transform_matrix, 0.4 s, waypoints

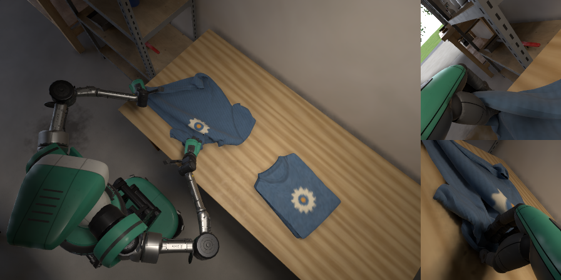R 535 -62 822, 20 16 -97, 79 56 26, 17, tips 15 31 124, 21 62 126, 4 64 126, -13 62 122, -28 64 109. L 584 360 841, 9 24 -97, -35 -90 -25, 0, tips 17 -40 125, 22 -53 126, 4 -47 125, -12 -47 122, -28 -49 109. Base. Camera 329 -389 2077, 23 21 -95, 68 -73 0
right matrix: -0.584 0.786 0.202 0.535 0.812 0.562 0.158 -0.062 0.011 0.257 -0.966 0.822; gripper: 0.017; thumb: 0.015 0.031 0.124; index: 0.021 0.062 0.126; middle: 0.004 0.064 0.126; ring: -0.013 0.062 0.122; little: -0.028 0.064 0.109
left matrix: 0.931 -0.352 0.091 0.584 -0.364 -0.901 0.236 0.360 -0.002 -0.253 -0.967 0.841; gripper: 0.000; thumb: 0.017 -0.040 0.125; index: 0.022 -0.053 0.126; middle: 0.004 -0.047 0.125; ring: -0.012 -0.047 0.122; little: -0.028 -0.049 0.109
base: 0.000 0.000 0.000

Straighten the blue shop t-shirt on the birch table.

right matrix: -0.584 0.788 0.197 0.536 0.812 0.564 0.153 -0.061 0.010 0.249 -0.968 0.821; gripper: 0.003; thumb: 0.015 0.037 0.124; index: 0.021 0.053 0.126; middle: 0.004 0.054 0.126; ring: -0.013 0.053 0.122; little: -0.028 0.057 0.109
left matrix: 0.932 -0.352 0.091 0.584 -0.364 -0.901 0.236 0.360 -0.002 -0.253 -0.968 0.841; thumb: 0.022 -0.086 0.096; index: 0.018 -0.023 0.111; middle: 0.005 -0.036 0.118
